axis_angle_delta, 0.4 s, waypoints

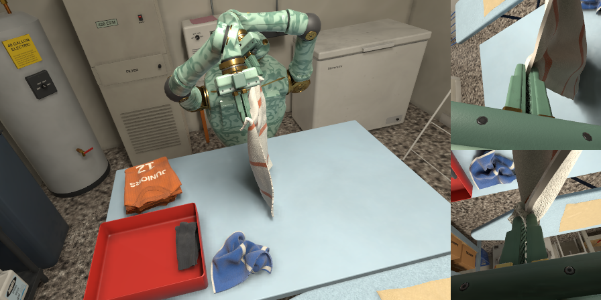R 653 -116 1195, 47 7 -88, -8 100 4, 4. L 450 -24 1226, 74 22 -63, -33 -70 -63, 3. Base. Camera 1304 -243 1584, -80 7 -60, 18 98 -12

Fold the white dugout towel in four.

right position: 0.0 0.0 0.0; rotation: 0.80 -0.06 -0.60 0.1; gripper: 0.0
left position: 0.0 0.0 0.0; rotation: -0.80 -0.42 0.44 0.1; gripper: 0.5
base: 0.0 0.0 0.0
